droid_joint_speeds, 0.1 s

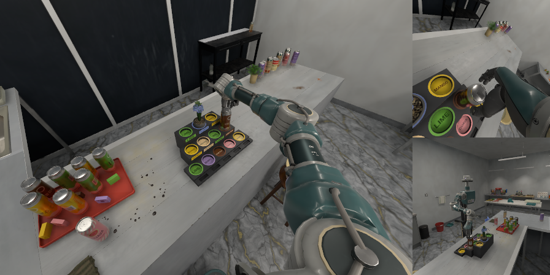R joints 74 47 -76 53 45 -69 72, 695 -470 204, 2 1 -100, 54 -84 0, 67, tips 15 6 125, 24 88 126, 7 88 126, -10 41 64, -22 40 58. Torso joints 897. Base. Head -28 46. Camera 126 -44 719, 61 -32 -72, -47 -88 0

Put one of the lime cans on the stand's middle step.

[0.25, -0.11, 0.08, 0.23, -0.08, -0.72, 0.33, 0.27, 0.000, 0.000, 0.000, 0.000, 0.000, 0.000, 0.000, 0.000, 0.000, 0.000, 0.000, 0.000, 0.000, 0.000, 0.000, -0.001, 0.000, 0.000, 0.00, 0.00, 0.00]
